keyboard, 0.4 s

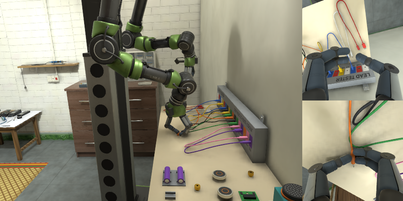R 105 427 939, 15 98 -9, 82 -18 -54, 3, tips 0 -10 126, 12 9 130, -12 11 131. L 204 263 1276, 0 100 0, 42 0 91, 13, tips 0 15 129, 12 -14 131, -12 -15 131. Base. Camera 1225, -1 27 96, 100 5 0

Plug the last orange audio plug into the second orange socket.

R> f1 x3 thumb 0 12 -11 index 0 -11 -9 middle 0 -11 -9 L> x1
